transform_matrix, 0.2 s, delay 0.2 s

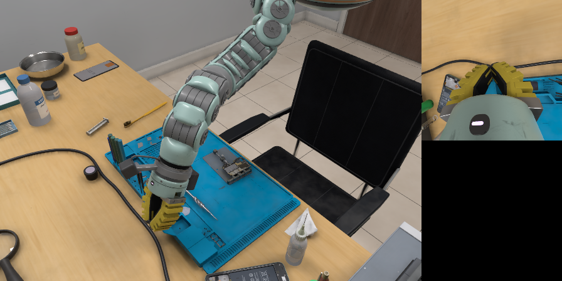R 733 207 86, 50 11 -86, -1 -99 -14, 0. Camera 899 571 625, -48 -58 -66, -77 64 0
matrix: 0.863 -0.006 0.504 0.733 -0.074 -0.991 0.114 0.207 0.499 -0.136 -0.856 0.086; gripper: 0.000

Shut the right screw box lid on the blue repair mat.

matrix: 0.853 -0.006 0.523 0.741 -0.074 -0.991 0.110 0.206 0.517 -0.132 -0.846 0.070
